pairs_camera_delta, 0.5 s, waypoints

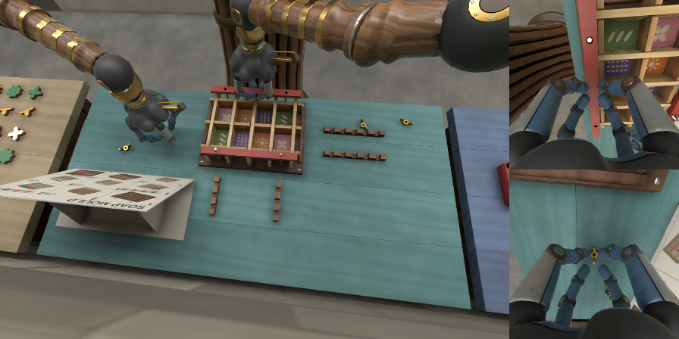R -300 -126 846, 7 33 94, -73 66 -18, 31, tips 0 -25 179, 25 -1 178, 0 26 179, -25 0 179. L 7 -250 806, 7 34 94, 58 76 -31, 24, tips 0 22 177, 22 -5 176, 4 -22 176, -21 4 176. Base. Camera 1604, -6 -33 -94

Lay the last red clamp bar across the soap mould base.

R: position x=+0 y=+0 z=+0 rotation rx=+0.0 ry=-0.1 rz=+0.3 grip=-1 thumb thumb_x=+0 thumb_y=+0 thumb_z=+0 index index_x=+0 index_y=+0 index_z=+0 middle middle_x=+0 middle_y=+0 middle_z=+0 ring ring_x=+0 ring_y=+1 ring_z=+0 | L: position x=+1 y=+5 z=+15 rotation rx=-0.1 ry=-0.7 rz=-0.3 grip=-16 thumb thumb_x=+2 thumb_y=-14 thumb_z=-7 index index_x=-16 index_y=+17 index_z=-9 middle middle_x=-16 middle_y=+16 middle_z=-9 ring ring_x=+16 ring_y=-15 ring_z=-9 | base forward=+0 left=+0 turn_left=+0.0
